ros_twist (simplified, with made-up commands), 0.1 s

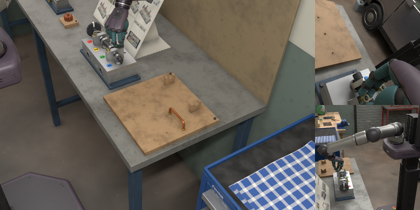R 555 51 119, 1 -1 -100, -81 -58 0, 7, tips 11 34 125, 24 52 124, 6 58 126, -10 43 56, -22 42 51. Base. Camera -12 -1066 971, 41 60 -69, 84 -53 3

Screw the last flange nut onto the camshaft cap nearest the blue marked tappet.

twist: {linear: {x: 0.000, y: 0.000, z: 0.000}, angular: {x: 0.00, y: 0.00, z: 0.00}}
gripper: {position: 0.018}
thumb: {thumb_x: 0.004, thumb_y: -0.037, thumb_z: -0.008}
index: {index_x: 0.011, index_y: 0.060, index_z: -0.005}
middle: {middle_x: 0.000, middle_y: 0.045, middle_z: -0.009}
ring: {ring_x: 0.002, ring_y: -0.013, ring_z: 0.023}
little: {little_x: -0.007, little_y: 0.009, little_z: 0.012}
cmd_vel: {linear: {x: 0.000, y: 0.000}, angular: {z: 0.00}}
